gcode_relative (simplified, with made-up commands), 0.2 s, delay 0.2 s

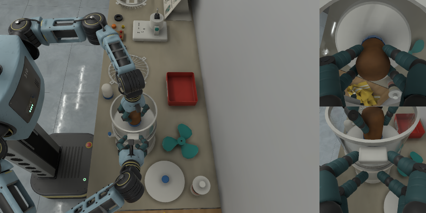R 489 -153 283, 0 82 -57, 100 0 0, 39, tips 19 -27 131, 19 28 131, -19 15 129, -19 -15 129. L 488 -31 281, -1 0 -100, 88 48 -1, 27, tips 19 22 130, 19 -22 130, -19 -26 130, -19 27 131. Base. Camera 526 -455 1100, 7 49 -87, 100 -3 7

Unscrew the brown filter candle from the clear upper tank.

T1 G91 G1 X0.0 Y0.0 Z0.0 A0.0 B0.0 C0.0 S23.2
T1 M100 (index) 0.0 2.4 1.0
T1 M100 (middle) 0.0 1.6 1.2
T1 M100 (ring) 0.0 -2.1 1.2
T2 G91 G1 X0.2 Y0.4 Z1.0 A0.1 B0.0 C22.7 S12.6
T2 M100 (thumb) 0.0 3.1 2.5
T2 M100 (index) 0.0 -4.0 4.0
T2 M100 (middle) -0.5 -4.5 4.5
T2 M100 (ring) -0.5 4.5 4.5
